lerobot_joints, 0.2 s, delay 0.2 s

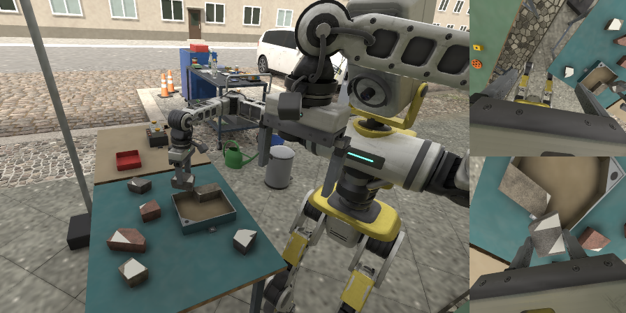R joints 95 99 -93 112 -90 92 -106, 307 -476 105, 0 0 -100, 87 48 0, 55. L joints 138 2 -106 67 139 -98 61, 403 -27 373, 0 0 -100, 0 -100 0, 110. Torso joints 355. Base. Camera 721 123 582, -66 -58 -48, -68 73 5
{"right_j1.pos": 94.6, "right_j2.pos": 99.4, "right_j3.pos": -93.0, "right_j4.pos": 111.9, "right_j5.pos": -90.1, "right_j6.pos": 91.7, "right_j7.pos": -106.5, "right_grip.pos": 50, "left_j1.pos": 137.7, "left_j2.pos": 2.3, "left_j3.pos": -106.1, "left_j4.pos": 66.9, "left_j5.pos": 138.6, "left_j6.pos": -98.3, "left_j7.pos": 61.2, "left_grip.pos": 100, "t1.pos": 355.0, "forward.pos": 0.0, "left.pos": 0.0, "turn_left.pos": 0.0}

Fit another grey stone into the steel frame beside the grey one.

{"right_j1.pos": 92.0, "right_j2.pos": 94.7, "right_j3.pos": -91.1, "right_j4.pos": 112.6, "right_j5.pos": -89.8, "right_j6.pos": 90.9, "right_j7.pos": -138.3, "right_grip.pos": 41, "left_j1.pos": 137.8, "left_j2.pos": 2.4, "left_j3.pos": -106.1, "left_j4.pos": 67.1, "left_j5.pos": 138.6, "left_j6.pos": -98.2, "left_j7.pos": 61.3, "left_grip.pos": 100, "t1.pos": 355.2, "forward.pos": -0.1, "left.pos": 0.0, "turn_left.pos": 0.0}
